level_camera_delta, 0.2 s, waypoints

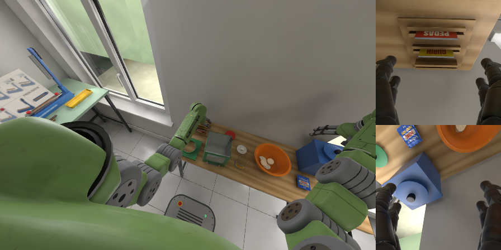R 701 551 288, 16 98 13, -64 0 77, 126, tips 18 -74 147, 18 74 147, -18 74 147, -18 -74 147. L 89 756 560, 13 93 35, -94 0 35, 126, tips 18 74 146, 18 -74 147, -18 -74 147, -18 74 146. Base. Head 22 55. Camera 863, 0 82 58, 100 0 0

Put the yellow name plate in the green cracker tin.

R500500500500499500500r500500500 L501512500500499500499t500501500i500500500m500500500r500500500 B499500500
